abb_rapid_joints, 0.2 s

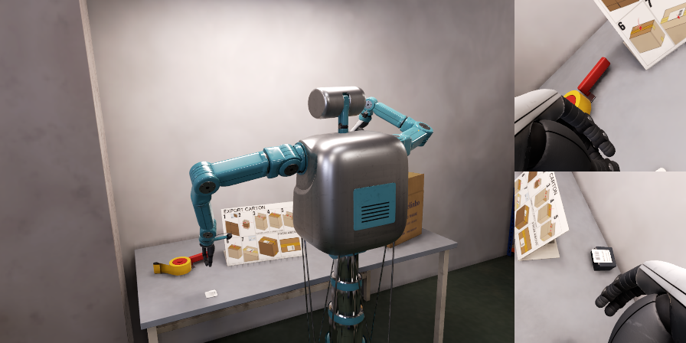R joints 97 70 -63 105 97 -101 10, 389 -357 1332, -27 -14 -95, 85 43 -30, 69, tips 15 5 124, 21 89 125, 4 89 125. L joints 35 88 -92 99 -15 -13 105, 300 499 910, -3 0 -100, -100 -2 3, 2, tips 15 -38 124, 21 -58 125, 4 -53 126. Torso joints 478. Base. Camera -1097 776 1607, 92 -34 -21, -36 -93 -5
T_ROB_R: MoveAbsJ [97.0,70.1,-62.7,105.2,97.4,-101.3,10.3], vmax, fine, tool0;
T_ROB_R: g_MoveTo 69.0;
T_ROB_R: Set_thumb [14.9,4.9,124.3];
T_ROB_R: Set_index [20.7,89.0,125.5];
T_ROB_R: Set_middle [4.4,88.7,125.1];
T_ROB_L: MoveAbsJ [35.4,87.7,-91.6,99.3,-14.7,-12.7,105.4], vmax, fine, tool0;
T_ROB_L: g_MoveTo 2.2;
T_ROB_L: Set_thumb [15.2,-38.5,124.4];
T_ROB_L: Set_index [21.0,-58.1,125.4];
T_ROB_L: Set_middle [4.0,-53.2,125.7];
Set_torso [478.3];
Set_base [0.0,0.0,0.0];

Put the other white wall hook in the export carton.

T_ROB_R: MoveAbsJ [97.0,70.0,-62.7,105.1,97.4,-101.3,10.3], vmax, fine, tool0;
T_ROB_R: g_MoveTo 68.8;
T_ROB_R: Set_thumb [15.0,4.3,124.3];
T_ROB_R: Set_index [20.8,89.0,125.5];
T_ROB_R: Set_middle [4.2,89.3,125.1];
T_ROB_L: MoveAbsJ [31.5,84.4,-89.4,95.1,-25.1,-11.6,114.4], vmax, fine, tool0;
T_ROB_L: g_MoveTo 27.9;
T_ROB_L: Set_thumb [15.2,-23.5,124.4];
T_ROB_L: Set_index [21.0,-70.1,125.3];
T_ROB_L: Set_middle [4.0,-67.6,125.2];
